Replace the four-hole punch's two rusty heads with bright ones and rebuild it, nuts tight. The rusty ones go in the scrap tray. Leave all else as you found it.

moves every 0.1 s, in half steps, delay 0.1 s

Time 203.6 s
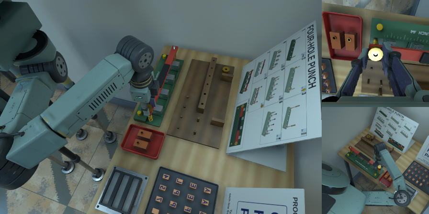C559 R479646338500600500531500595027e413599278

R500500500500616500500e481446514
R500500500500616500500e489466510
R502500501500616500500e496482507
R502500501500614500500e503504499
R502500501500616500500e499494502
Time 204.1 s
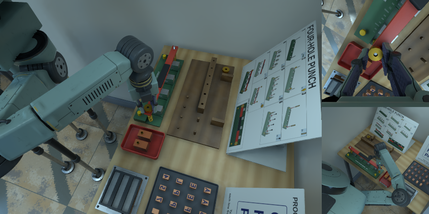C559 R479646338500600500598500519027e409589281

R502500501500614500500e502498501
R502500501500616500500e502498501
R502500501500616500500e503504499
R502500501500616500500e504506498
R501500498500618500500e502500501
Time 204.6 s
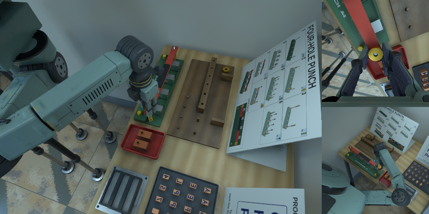C559 R479646338500600500566500425027e409589281

R501500498500618500500e499496502
R501500498500614500500e499496502
R501500498500614500500e503506499
R500498500500616500500e502500501
R500498500500616500500e503506499
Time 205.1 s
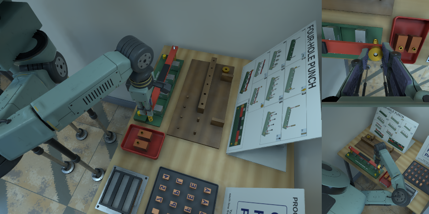C559 R479646338500600500467500406027e409589281

R500498500500618500500e499494502
R501498498500618500500e500500500
R500498500500618500500e500498500
R500498500500610500500e501504498
R500498500500602500500
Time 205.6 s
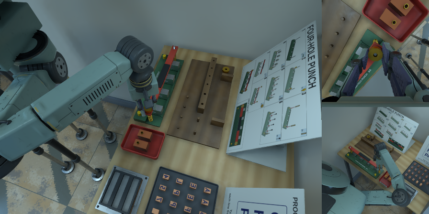C559 R479646338500600500400500491028e410589281

R500498500500576500500
R500498500500536500500
hold
hold
R500498500500502500514
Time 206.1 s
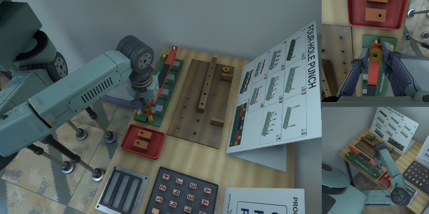C559 R479646338500600500403500524027e409586282

hold
hold
hold
R503498502500500500503
R512476510500494500500e517498503
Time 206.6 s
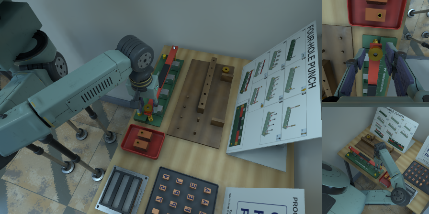C559 R480646338500600500403500525044e409585282

R529454521500484500500
R557464541500470500500
R581488556500458500500
R592500563500452500500
R594500564500450500500
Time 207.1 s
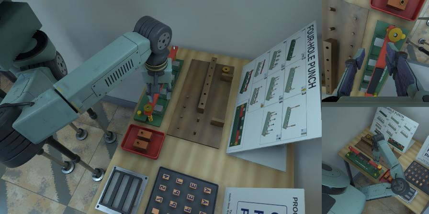C559 R495639349499600500400499496044e429585289

R594500564501452498500
R592502563499452497500
R594502564499450497500
R594502564501450498500
R592502563501452498500
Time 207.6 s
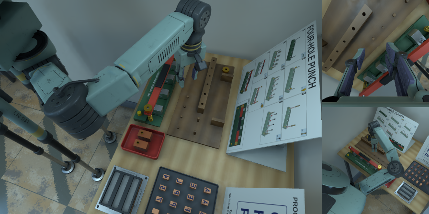C559 R520639366499600500412499453044e455589305

R592500563499452497500
R596502565499450497500
R594502564499450497500
R596502565500450496500
R597502564500450496500
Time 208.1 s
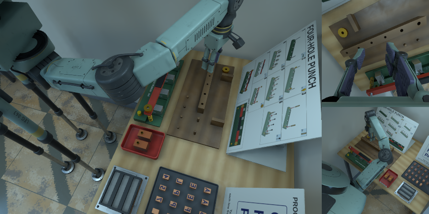C559 R545639384499600500441499419044e474593331

R588510558499452497500
R582520554499456497500
R553538536499472497500
R525546516
R509534501
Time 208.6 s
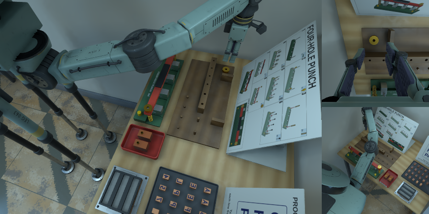C559 R560645395499600500468499405044e481599355

hold
hold
hold
R502520501
R501540503
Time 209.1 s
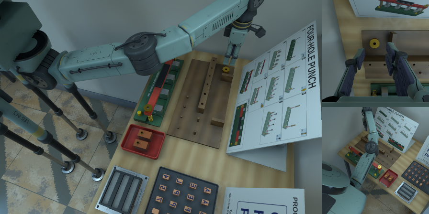C559 R561649395500600500468500405044e482601354

R498550503
R499546502
R500542500
R500540500
R500538500
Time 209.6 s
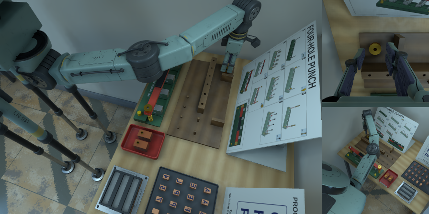C559 R561660395500600500467500405044e483606352

R500536500
R500522500
hold
R500500500
R500500500
R500500500500500500465
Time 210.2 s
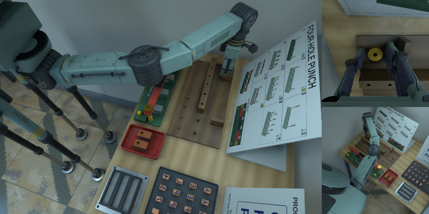C559 R561666396500600500468500405044e483609350

hold
hold
hold
hold
hold
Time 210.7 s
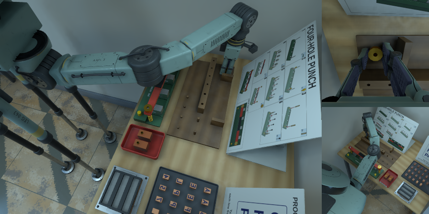C559 R561666396500600500468500405029e483609350

hold
hold
R500494500
R500464500
R500428500
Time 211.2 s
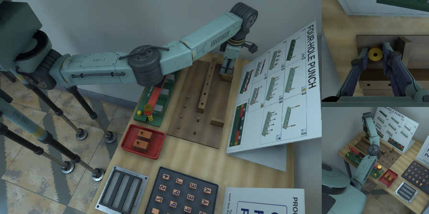C559 R561666396500600500468500405028e483609350

R500400500
R496396502500494500500
R485416505500474500500
R472440511500448500500
R464468512500422500500
